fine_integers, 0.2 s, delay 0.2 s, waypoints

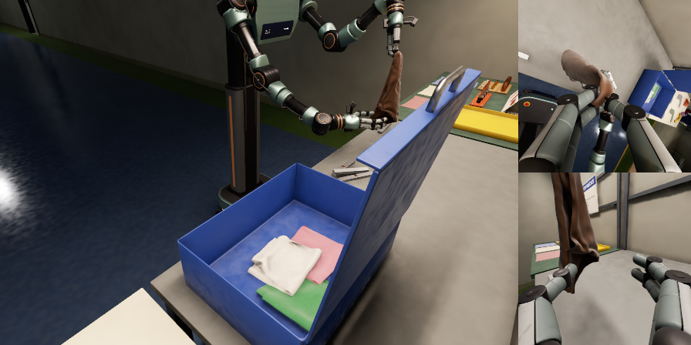R 687 -38 988, 60 80 4, 80 -61 0, 79, tips 0 -49 145, 12 48 147, -12 47 147. L 667 54 1220, 34 -39 -86, 42 -75 51, 0, tips 0 -10 140, 12 1 144, -12 4 143. Base. Camera 1109 -1222 1458, -56 63 -54, 74 67 0
68710,-3836,98764,-16333,-8126,-16970,7917,0,-4867,14527,1152,4790,14661,-1151,4730,14683,66704,5436,121967,25375,7066,3119,0,0,-1021,13984,1151,122,14427,-1151,424,14291,0,0,0

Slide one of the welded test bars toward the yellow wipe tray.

70606,-1458,98764,-16307,-8210,-16868,7928,0,-4852,14519,1152,4827,14660,-1151,4692,14674,66711,5444,121960,25379,7054,3114,0,0,-2631,12661,1151,1993,13212,-1152,2013,13242,60,9,0
